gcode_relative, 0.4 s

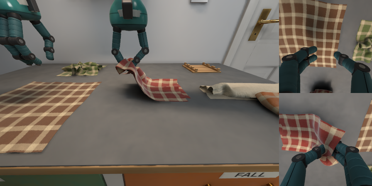R 487 25 261, 0 0 -100, -11 99 0, 0, tips 0 -6 142, 12 8 145, -12 9 145. L 485 279 283, 0 1 -100, 100 1 0, 40, tips 0 29 145, 12 -28 147, -12 -28 147. Base. Head 0 30. Camera 189 0 336, 87 0 -50, 0 -100 0

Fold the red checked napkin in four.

T1 G91 G1 X0.0 Y-2.4 Z5.7
